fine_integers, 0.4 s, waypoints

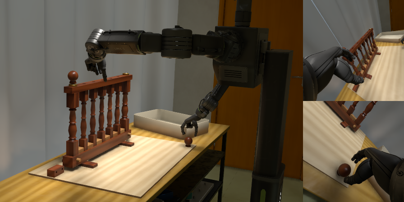R 364 -343 81, 0 0 -100, 100 2 0, 53, tips 12 7 105, 20 72 105, 5 72 105, -8 34 55, -18 33 50. L 495 361 455, -1 -40 -92, -77 59 -24, 58, tips 13 -4 105, 20 -74 105, 6 -75 105, -9 -34 55, -18 -33 50. Base. Camera -314 1681 658, 40 -90 -19, -91 -42 4
36416,-34338,8088,22008,22371,46,5280,1235,669,10470,1981,7207,10528,506,7210,10529,-826,3411,5527,-1789,3301,4991,49487,36122,45530,12395,-26328,5379,5815,1261,-388,10472,2002,-7440,10507,586,-7487,10543,-866,-3363,5529,-1775,-3262,5014,0,0,0

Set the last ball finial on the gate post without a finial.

36629,-33986,4148,22045,22411,-83,5322,1238,685,10469,1977,7189,10527,504,7226,10531,-830,3378,5489,-1746,3327,4930,49504,36125,45535,12396,-26330,5375,5864,1255,-343,10470,1999,-7458,10507,583,-7504,10545,-872,-3353,5528,-1818,-3267,5032,5,-6,6
